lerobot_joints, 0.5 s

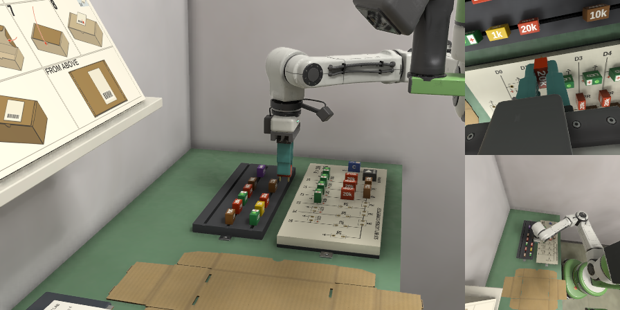R joints 86 86 -91 127 86 -92 40, 708 -230 84, 0 0 -100, 1 -100 0, 15. Torso joints 365. Base. Camera 475 1065 530, 25 -92 -30, -96 -26 0
{"j1.pos": 86.3, "j2.pos": 85.9, "j3.pos": -91.1, "j4.pos": 127.2, "j5.pos": 85.8, "j6.pos": -91.7, "j7.pos": 40.5, "grip.pos": 16, "t1.pos": 364.6, "forward.pos": 0.0, "left.pos": 0.0, "turn_left.pos": 0.0}

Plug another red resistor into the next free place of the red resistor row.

{"j1.pos": 86.3, "j2.pos": 85.9, "j3.pos": -91.1, "j4.pos": 127.2, "j5.pos": 85.8, "j6.pos": -91.6, "j7.pos": 40.5, "grip.pos": 0, "t1.pos": 364.6, "forward.pos": -114.3, "left.pos": -11.3, "turn_left.pos": 0.2}
